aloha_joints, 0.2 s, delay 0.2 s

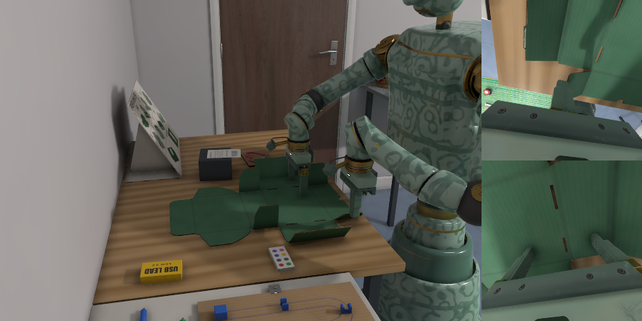R joints 60 27 -71 101 96 -117 107, 444 -100 15, 1 0 -100, -1 -100 0, 109. L joints 46 39 -53 123 109 -140 117, 384 180 58, 1 1 -100, -3 -100 -1, 0. Torso joints 305. Base. Camera 844 1051 595, -17 -91 -38, -98 20 -3
[0.805, 0.678, -0.917, 2.146, 1.907, -2.440, 2.037, 0.00, 1.054, 0.463, -1.244, 1.759, 1.676, -2.046, 1.869, 0.99, 0.305, 0.000, 0.000, 0.000]

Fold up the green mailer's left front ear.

[0.945, 0.536, -1.074, 2.101, 1.942, -2.442, 2.202, 0.00, 1.048, 0.455, -1.251, 1.746, 1.665, -2.044, 1.865, 1.00, 0.304, 0.000, 0.000, 0.000]
